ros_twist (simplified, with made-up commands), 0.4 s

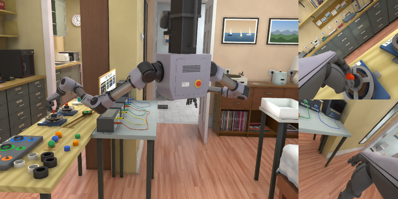R 415 -396 52, 0 0 -100, 100 0 0, 96, tips 15 -12 123, 26 105 124, 5 106 125, -16 106 122, -40 102 103. L 524 683 92, 2 2 -100, -49 -87 -2, 14, tips 15 -32 124, 22 -61 125, 5 -60 125, -12 -42 56, -28 -39 51. Base. Camera -1268 873 555, 87 -45 -22, -45 -89 2

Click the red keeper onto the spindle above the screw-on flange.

right_twist: {linear: {x: 0.000, y: 0.000, z: 0.000}, angular: {x: 0.00, y: 0.00, z: 0.00}}
right_gripper: {position: 0.096}
right_thumb: {thumb_x: 0.000, thumb_y: 0.000, thumb_z: 0.000}
right_index: {index_x: 0.000, index_y: 0.000, index_z: 0.000}
right_middle: {middle_x: 0.000, middle_y: 0.000, middle_z: 0.000}
right_ring: {ring_x: 0.000, ring_y: 0.000, ring_z: 0.000}
right_little: {little_x: 0.000, little_y: 0.000, little_z: 0.000}
left_twist: {linear: {x: -0.001, y: 0.001, z: -0.016}, angular: {x: 0.00, y: 0.00, z: 0.00}}
left_gripper: {position: 0.000}
left_thumb: {thumb_x: 0.000, thumb_y: 0.000, thumb_z: 0.000}
left_index: {index_x: 0.000, index_y: 0.000, index_z: 0.000}
left_middle: {middle_x: 0.000, middle_y: 0.000, middle_z: 0.000}
left_ring: {ring_x: 0.000, ring_y: 0.000, ring_z: 0.000}
left_little: {little_x: 0.000, little_y: 0.000, little_z: 0.000}
cmd_vel: {linear: {x: 0.000, y: 0.000}, angular: {z: 0.000}}
